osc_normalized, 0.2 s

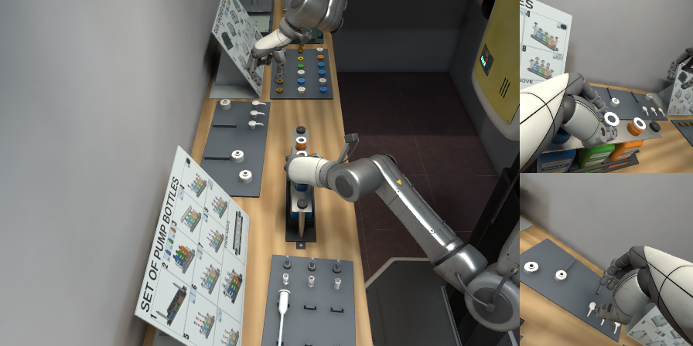R 601 -303 1082, 0 1 -100, 100 0 0, 33, tips 15 26 134, 26 75 135, 7 75 135, -11 44 71. L 508 -45 1010, 0 -83 -55, -100 0 1, 9, tips 15 -32 134, 17 -66 136, 7 -48 70, -11 -46 62. Base. Camera 550 769 1760, 6 -71 -70, -100 -4 -4

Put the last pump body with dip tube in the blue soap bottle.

[0.000, 0.000, 0.000, 0.000, 0.000, 0.000, 0.36, 0.000, 0.000, 0.000, 0.000, 0.000, 0.000, 0.000, 0.000, 0.000, 0.000, 0.000, 0.000, 0.000, 0.000, 0.000, 0.000, 0.000, 0.000, 0.56, -0.007, 0.042, 0.000, -0.003, -0.047, 0.001, 0.001, -0.004, 0.023, 0.000, 0.013, 0.038, 0.000, 0.000, 0.000]
